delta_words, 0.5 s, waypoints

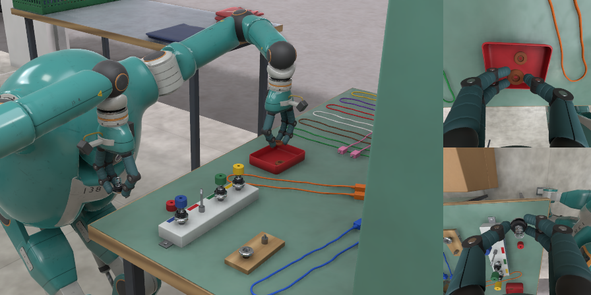R -209 579 1040, 1 100 0, -77 1 64, 21, tips 0 -19 145, 12 19 146, -12 20 146. L 151 639 1407, 0 100 -1, -69 -1 -72, 21, tips 0 19 144, 12 -19 146, -12 -19 146. Base. Camera 704, 0 42 91, 100 0 0

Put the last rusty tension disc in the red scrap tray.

R right 0 close 15t500510496i500492497m500491497 L left 3 down 16 away 13 tipaway 0 close 15t500491497i500507498m500508498 B500500500
